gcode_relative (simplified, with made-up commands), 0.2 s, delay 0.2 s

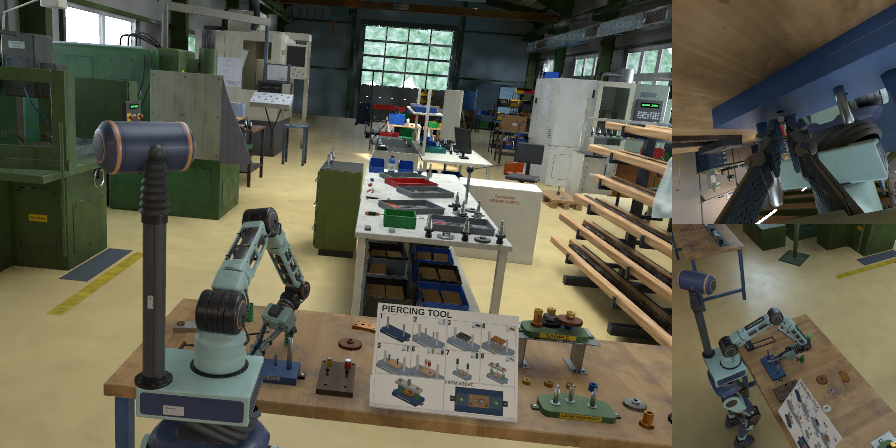R 341 -42 52, -75 37 -54, -45 -90 1, 9. Base. Camera -1385 -309 906, 97 3 -23, 4 -100 8

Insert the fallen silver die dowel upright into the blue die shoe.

G91 G1 X-0.1 Y-1.2 Z16.9 A5.9 B-5.5 C3.5 S0.0
